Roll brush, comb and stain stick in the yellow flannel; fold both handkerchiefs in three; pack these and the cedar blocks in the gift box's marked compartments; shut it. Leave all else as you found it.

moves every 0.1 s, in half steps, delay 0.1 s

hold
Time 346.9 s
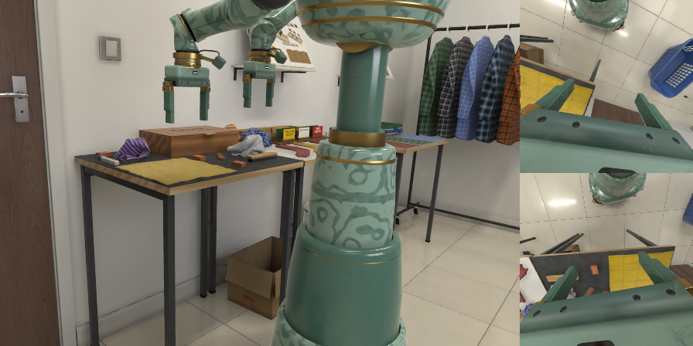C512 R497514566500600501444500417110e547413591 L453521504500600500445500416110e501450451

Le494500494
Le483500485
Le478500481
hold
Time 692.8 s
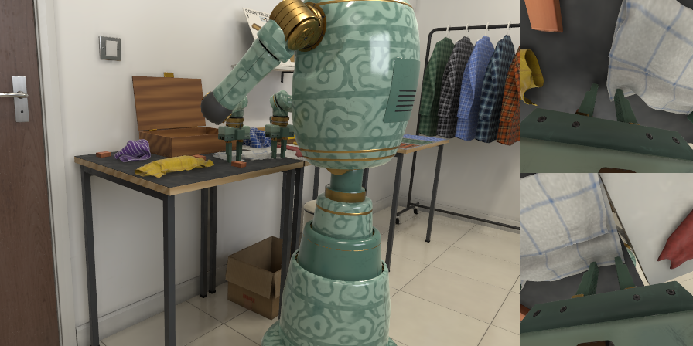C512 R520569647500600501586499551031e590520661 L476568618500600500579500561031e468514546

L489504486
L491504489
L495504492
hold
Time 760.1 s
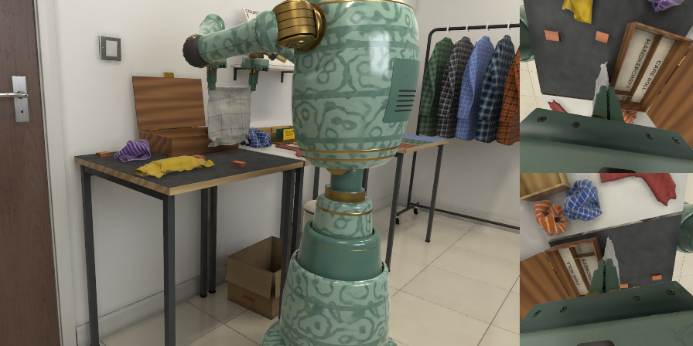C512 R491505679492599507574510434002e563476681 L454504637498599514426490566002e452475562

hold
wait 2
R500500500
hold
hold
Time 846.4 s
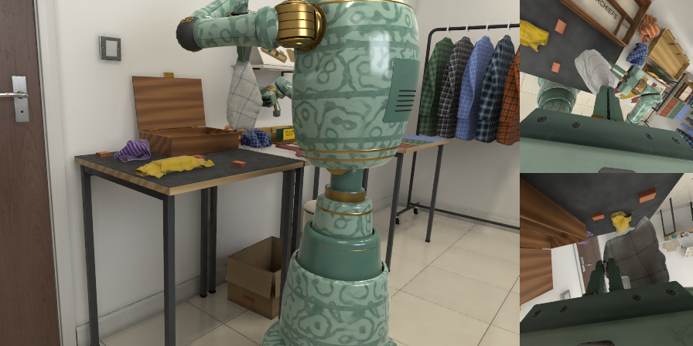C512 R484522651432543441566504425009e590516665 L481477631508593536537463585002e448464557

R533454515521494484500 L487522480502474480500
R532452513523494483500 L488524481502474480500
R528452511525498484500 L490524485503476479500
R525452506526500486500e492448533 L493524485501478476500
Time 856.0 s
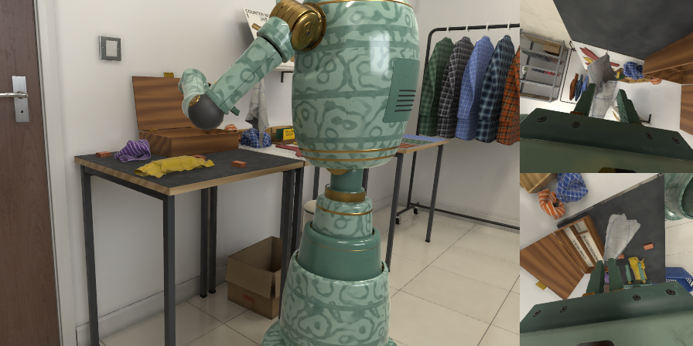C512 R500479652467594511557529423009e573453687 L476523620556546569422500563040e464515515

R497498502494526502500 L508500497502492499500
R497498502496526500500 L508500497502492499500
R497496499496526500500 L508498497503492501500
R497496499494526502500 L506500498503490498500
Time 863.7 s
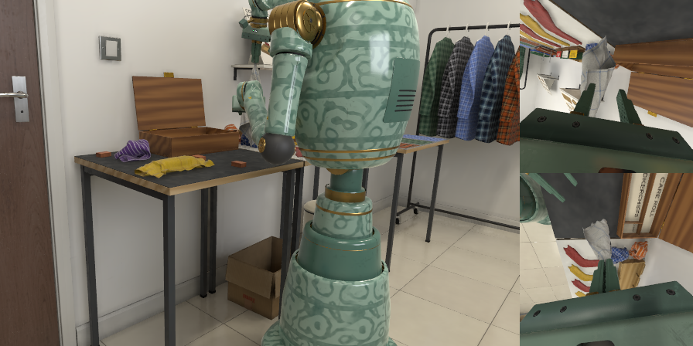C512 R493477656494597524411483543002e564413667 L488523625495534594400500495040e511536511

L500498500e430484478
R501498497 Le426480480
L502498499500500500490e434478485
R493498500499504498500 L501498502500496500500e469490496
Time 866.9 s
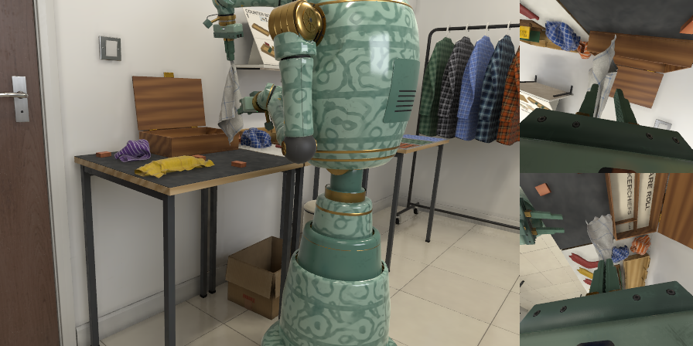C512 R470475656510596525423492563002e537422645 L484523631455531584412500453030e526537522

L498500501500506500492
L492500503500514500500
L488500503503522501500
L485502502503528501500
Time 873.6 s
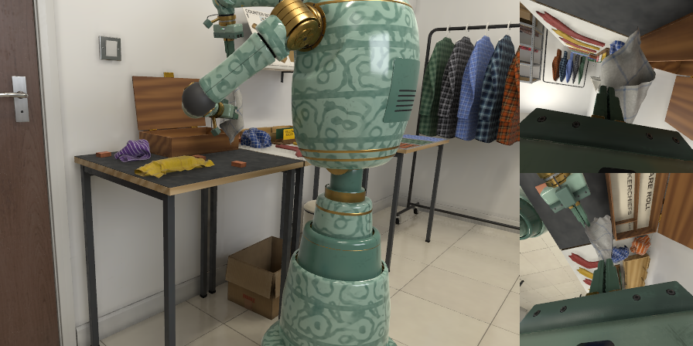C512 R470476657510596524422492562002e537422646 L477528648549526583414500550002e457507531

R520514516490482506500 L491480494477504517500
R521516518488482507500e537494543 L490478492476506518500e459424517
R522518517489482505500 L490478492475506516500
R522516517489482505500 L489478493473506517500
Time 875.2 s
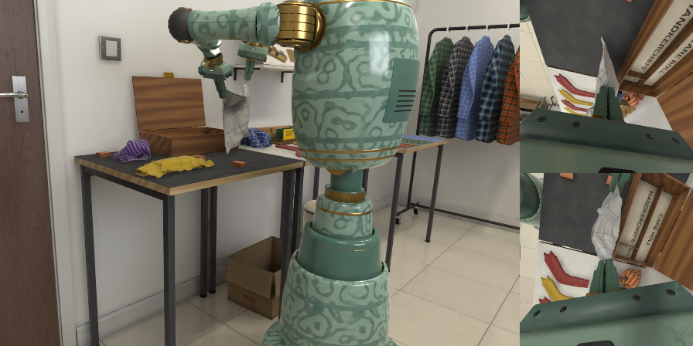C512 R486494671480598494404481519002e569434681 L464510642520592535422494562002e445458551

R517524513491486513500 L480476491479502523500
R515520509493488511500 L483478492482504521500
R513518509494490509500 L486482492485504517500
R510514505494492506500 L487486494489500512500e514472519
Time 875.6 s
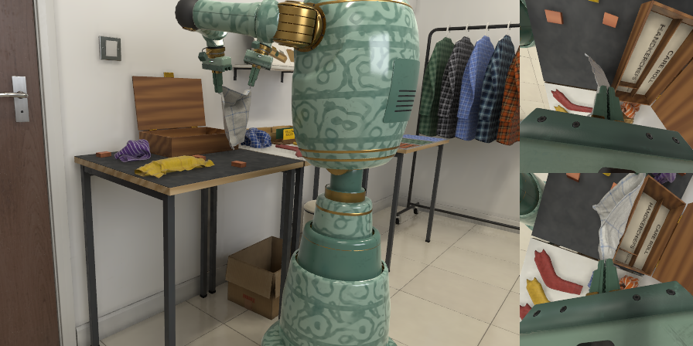C512 R489500674472595485404473510002e577441686 L460505640505598520424491565002e448449557

R507510503496494505500 L491490496492500510500
hold
hold
hold
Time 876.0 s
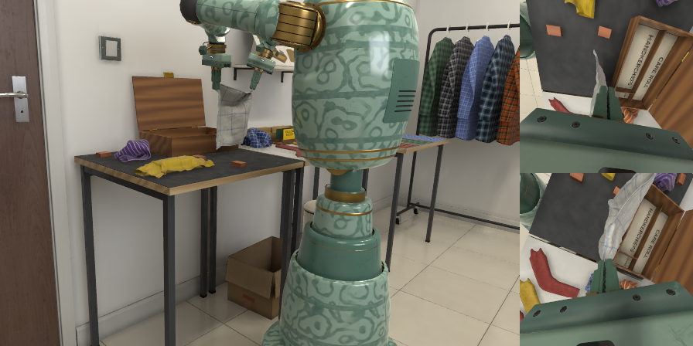C512 R491502675470593481405470507002e580445688 L458503639498599513425490566002e450445560

hold
L502498499
hold
R503498501 L498498497
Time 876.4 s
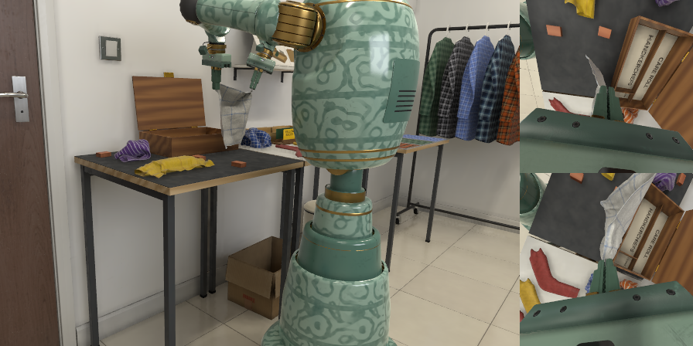C512 R491502675470593481405470507002e580444688 L458503639498599513425490566002e450445560

R505498504 L497500495
R505500504 L496500493
R505500504 L497500495
R505498504 L497498495
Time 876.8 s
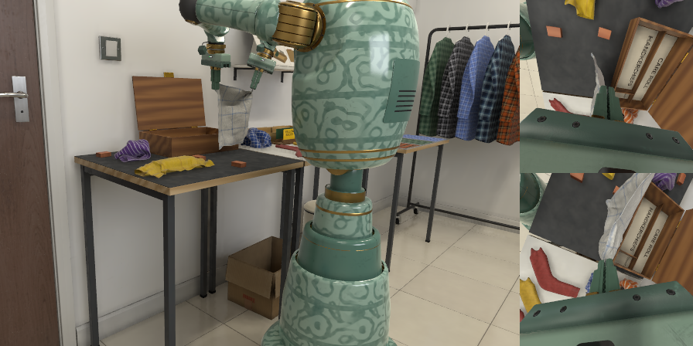C512 R491502676470593481405470507002e581445688 L457503638498599513425490566002e450445559

R505498504 L497498495
R504498502
hold
L501500497
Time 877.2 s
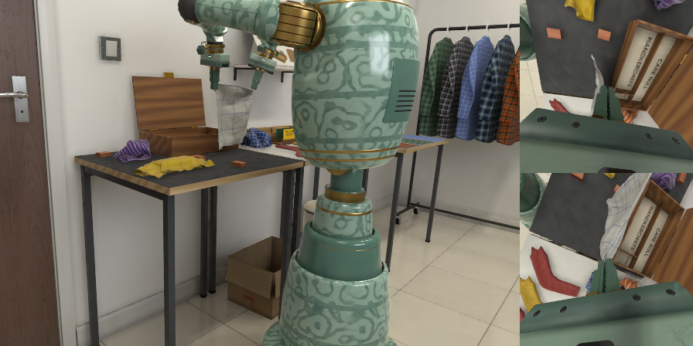C512 R492502677470593481405470507002e581445688 L456503638498599513425490566002e450445558

hold
hold
L500498500
hold
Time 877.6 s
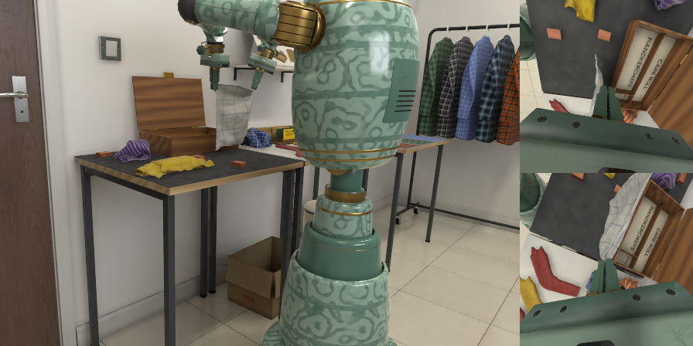C512 R492502677470593481405470507002e581445688 L456503637498599513425490566002e449445558

hold
hold
hold
hold
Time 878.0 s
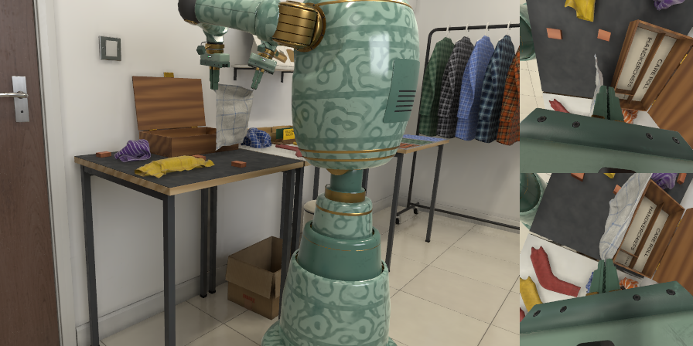C512 R492502677470593481405470507002e581445688 L456503638498599513425490566002e449445558

hold
R502500499
R503500501 L501498497
R504500502 L498498497
R504498502 L497500495
R504498502 L497500495
R502498499 L500498500
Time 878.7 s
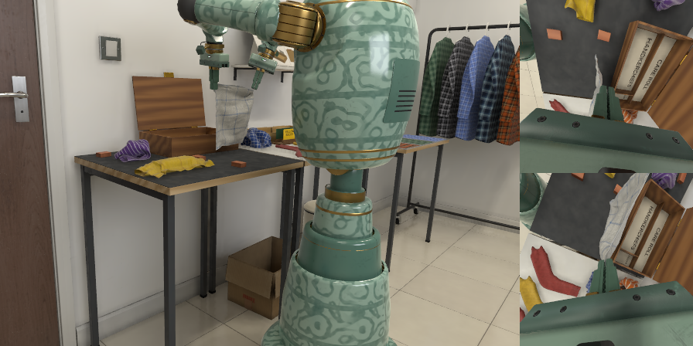C512 R493502677470593481405470507002e582445688 L456503637498599514425490566002e449445558

L503498501
R500500500
hold
hold
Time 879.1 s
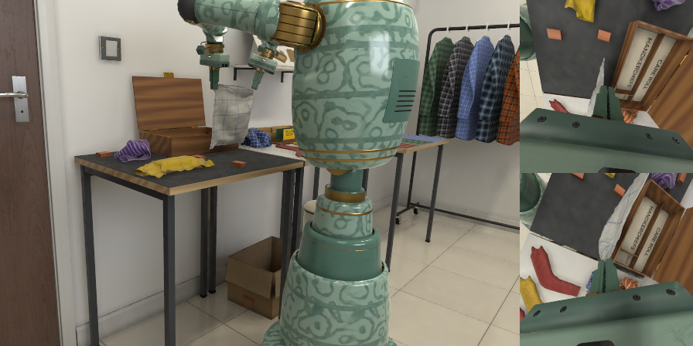C512 R493502677470593481405470507002e582445688 L456503637498599513425490566002e449445558

hold
hold
hold
hold
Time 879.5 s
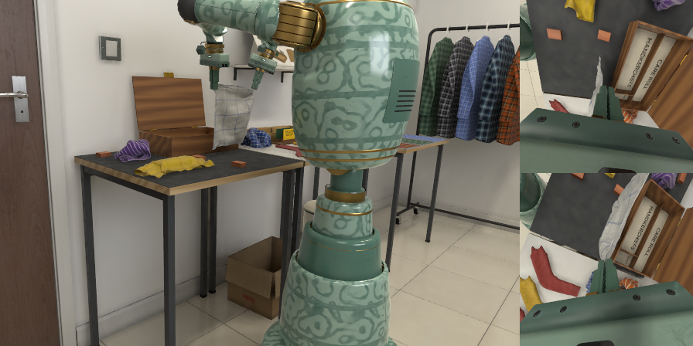C512 R493502677470593481405470507002e582445688 L456503637498599513425490566002e449445558

hold
hold
hold
hold
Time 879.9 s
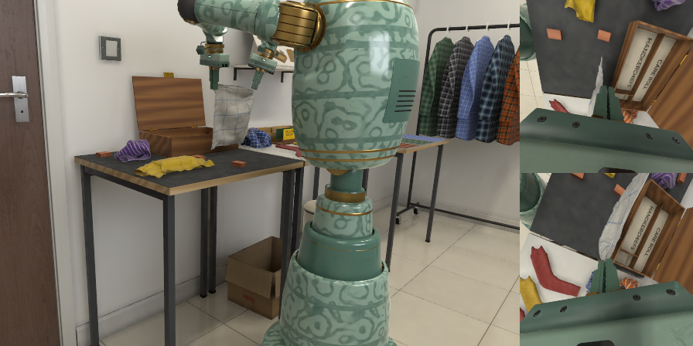C512 R493502677470593481405470507002e582445688 L456503637498599513425490566002e449445558

hold
hold
hold
hold
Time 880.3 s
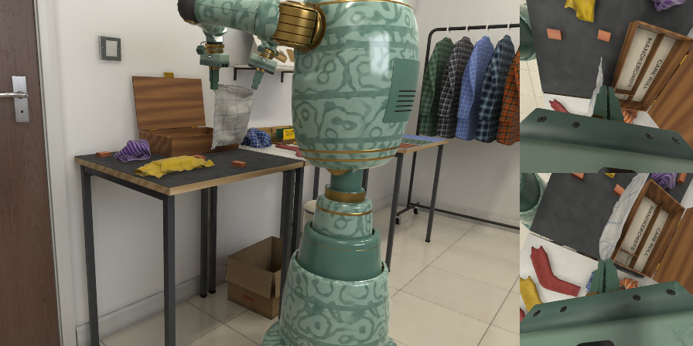C512 R493502677470593481405470507002e582445688 L456503637498599513425490566002e449445558

hold
hold
R504508495503494501500 L502508496
R507518493507490500500 L506520494498500501500
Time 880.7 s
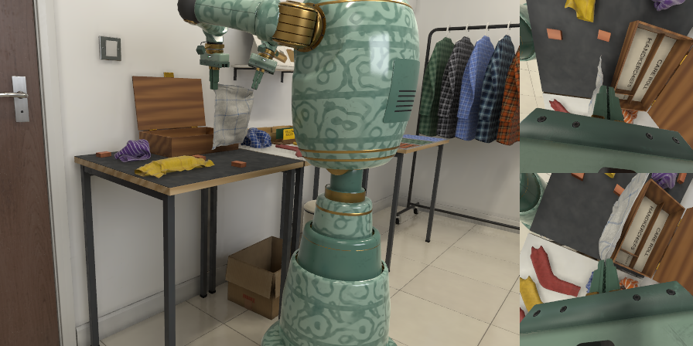C512 R493502677470593481405470506002e582445688 L456503637498599514425490566002e449445558

R511530488509488499500 L511532491498500504500
R516536485507490500500 L516538488
R520538483506494501500 L518540487501502502500
R521538480 L518540484501502502500
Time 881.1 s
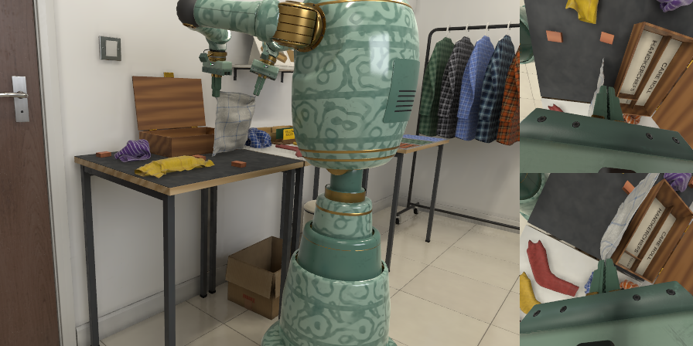C512 R495509675471594484405470497002e583447689 L458511635497599512426489566002e449447558

R521538480501500502500 L522540482502500503500
R521534480502500503500 L521538480
R523534481 L521536480501500502500
R522534479 L522536479503500501500
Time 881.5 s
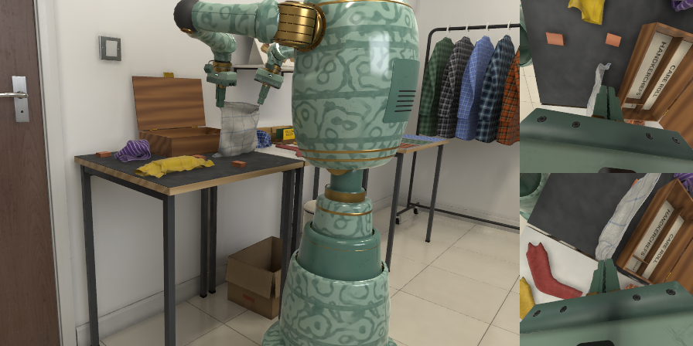C512 R500518670469594486405469496002e586451690 L463520631495599514426487566002e447451556

R524534478 L524534478
R526534477500502500500 L526534477500500500500
R526530477 L527532476
R526530477 L527532476
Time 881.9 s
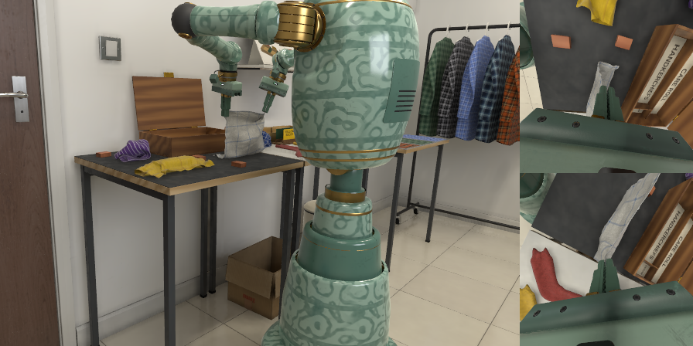C512 R505526666469594486405468497002e590454691 L468528627494599515426486566002e446455554

R526532477 L526532477
R526530477 L527532476
R527528476 L526530474
R527528476 L528530473
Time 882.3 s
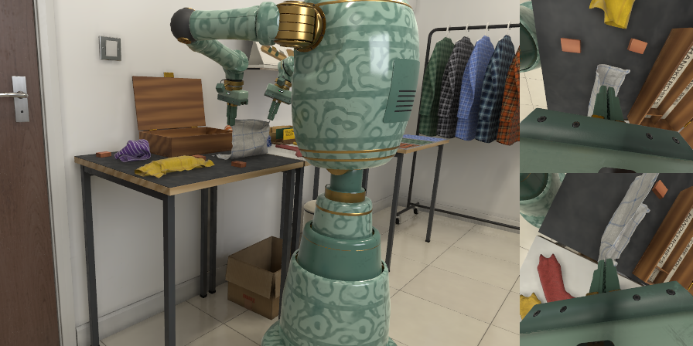C512 R511533661469594486405468497002e592458691 L474535621494599515426486566002e445459553

R529528475499498498500 L529528475499500498500
R530528472 L529526475
R530526472499500498500 L530526472497500499500
R531524474498500497500 L531526471496500498500
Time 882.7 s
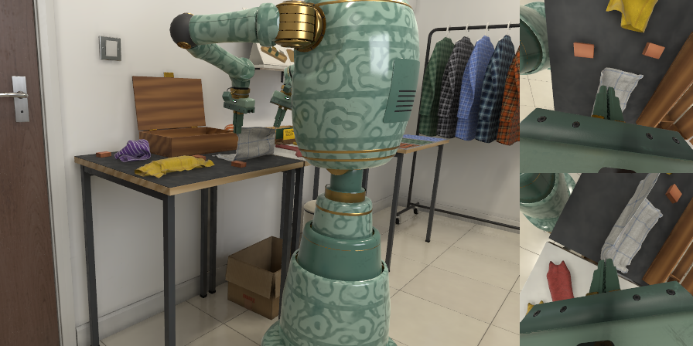C512 R517539655470594485405469496002e595461691 L480542616495599514426487566002e445462552

R531524474e507508500 L531524471
R530524472496500498500 L531524471498500497500
R531520471496500498500 L533522470498502497500
R533516470497498495500 L533520470497502495500
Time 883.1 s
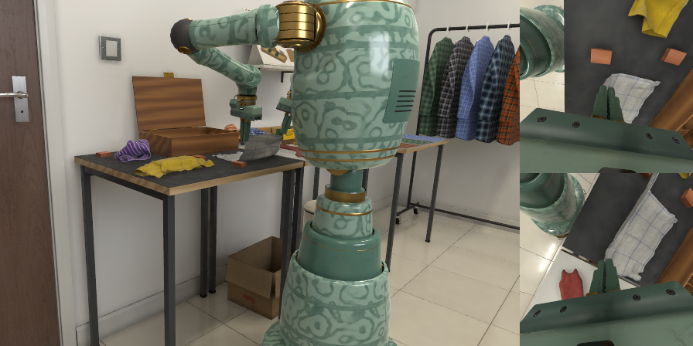C512 R524545649472595483404471497002e597464691 L487547610497599512426490566002e445466552

R531514474497498495500 L530516472495500496500
R524512478 L525510475495500496500
R520508483496500498500 L520506483
R515504486 L516506488499500498500
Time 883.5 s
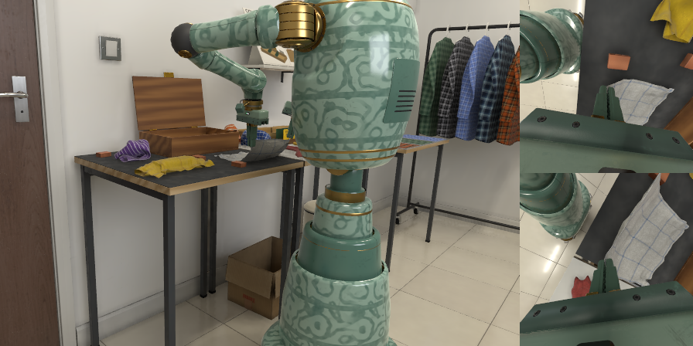C512 R530548644474595481404473497002e599466691 L493551604500600509426494567002e446469552

R507502493
L502500496
hold
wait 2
R498502504497498495500 L496502505498500497500
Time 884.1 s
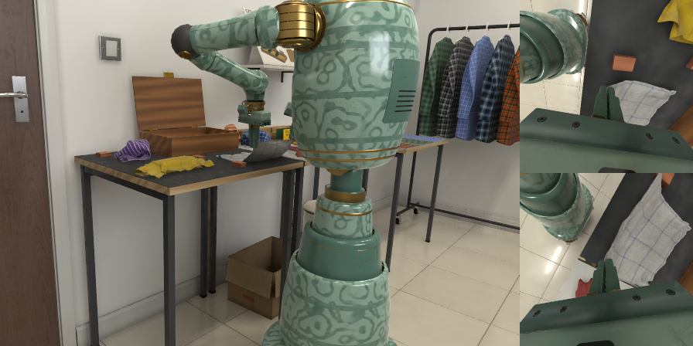C512 R531548643475595480404474497002e600467691 L495551603500600509426494567002e446469552

R494504509495498492500 L492504510494500494500
R488508515490498488500 L486506516491500489500
R487510520486496485500 L484506520489502486500
R486508518485496484500 L481508519486502485500
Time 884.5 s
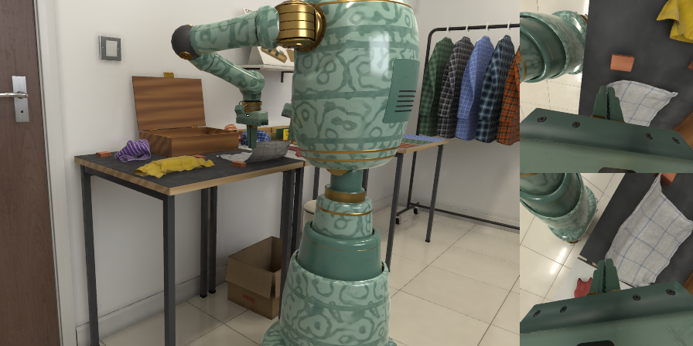C512 R530550645481595476402480497002e597466691 L493552605505600505425501567002e446470552

R485508517485496484500 L483508518485500484500
R483508518484496482500 L484508515484500482500
R484508515484496482500 L482508513484502482500
R485510514484496482500 L484508512484500482500
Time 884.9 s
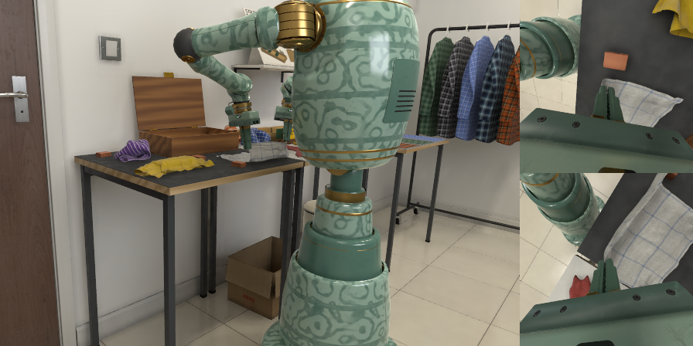C512 R526552649494593464400492496002e590467690 L489554609518598493427519566002e447472554

R485510514484496482500 L486510511482500483500
R487512513484496482500 L488512510482502483500
R489512512484496482500 L488512510484502482500
R489514512485496484500 L489512509484500482500
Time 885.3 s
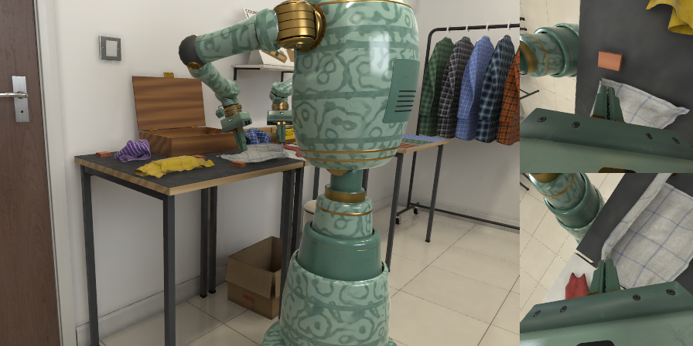C512 R522554652508587452400505493002e580470688 L486556612532593480432537563002e451477559

R487516513485496484500 L489514509484500482500
R489518512486496481500 L489516509482500483500
R489520509487496482500e456540471 L490518506482500483500
R493520507490496488500e470542474 L492518505488500489500
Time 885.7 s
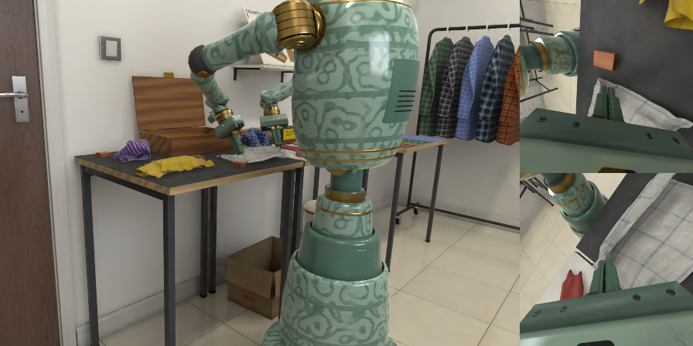C512 R519558654521578442402518489002e570477684 L484560614545583468439555557002e457483566

R496518505493498493500e480534479 L495518503493500493500e532532520
R498514504497500495500e486524485 L498516501497500495500e527528513
R498510501498500497500e491518489 L498512501498500497500e521520511
R500506500 L497506499
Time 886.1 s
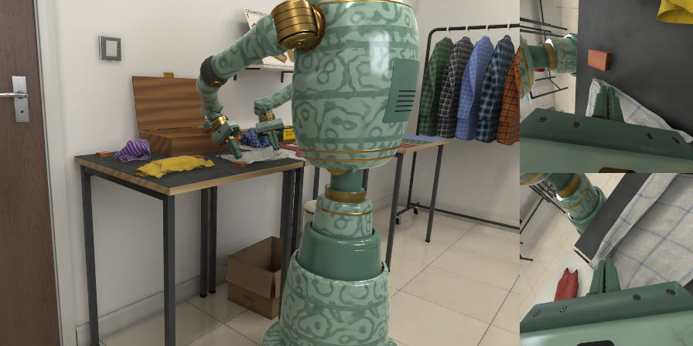C512 R518561655527573437404524486002e565484679 L482564615552577463444563553002e464489571

hold
hold
hold
R498500504 L498500501
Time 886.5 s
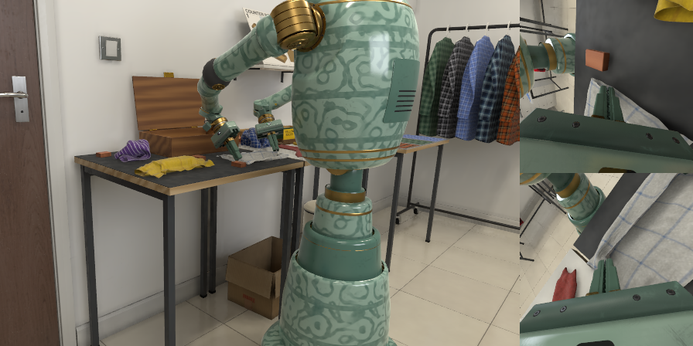C512 R518562655528572437404524486002e564486678 L482564615552577462444564553002e466491572

R493500507 L496500505
R490502506e491514489 L496502505e515510509
R490502506e493516488 L495502503e513512506
Le509508506
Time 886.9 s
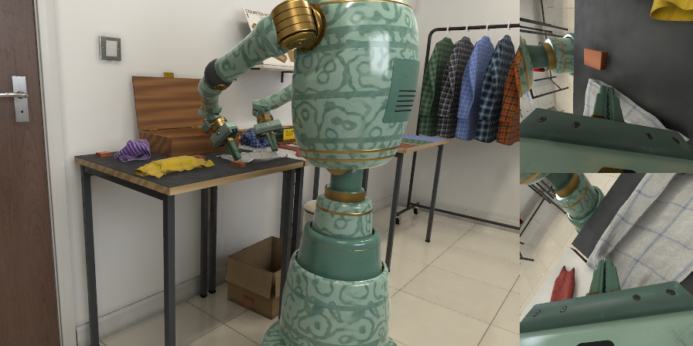C512 R516563657528572437404524486002e563487677 L481565616552577462445564553002e467491573

hold
L500498500
hold
R501500502500500500510 L500498500500500500510
L502500499500500500508
